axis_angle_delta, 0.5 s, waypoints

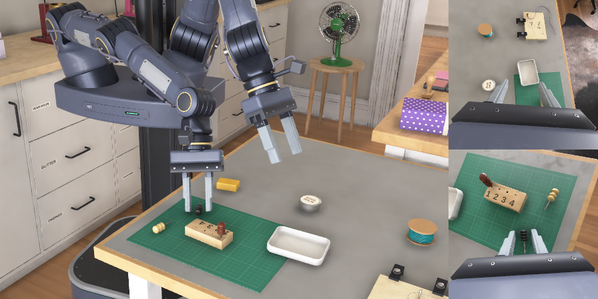R 485 387 800, 41 19 -89, 23 -97 -11, 34. L 483 568 958, 23 46 -86, 94 -35 7, 64. Camera 1397 751 1376, -86 -29 -41, -33 94 2

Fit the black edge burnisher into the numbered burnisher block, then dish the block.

right position: 0.0 0.0 0.0; rotation: 0.52 -0.85 0.10 0.1; gripper: 0.0
left position: 0.0 0.0 0.0
